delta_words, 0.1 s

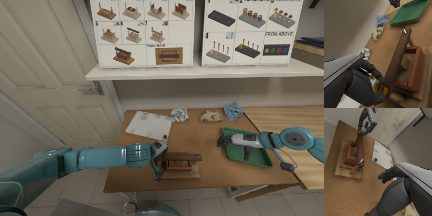R 329 494 231, 0 100 0, -81 0 58, 96, tips 15 -12 123, 21 106 124, 4 106 125. L -6 538 228, 0 100 0, -56 0 -83, 8, tips 6 -29 124, 24 -60 125, 7 -45 69. Base. Head 11 43. Camera 686, 0 68 73, 100 0 0

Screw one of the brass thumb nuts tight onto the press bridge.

R right 0 L away 1 tipaway 0 close 8t502483497i500513496m500500499
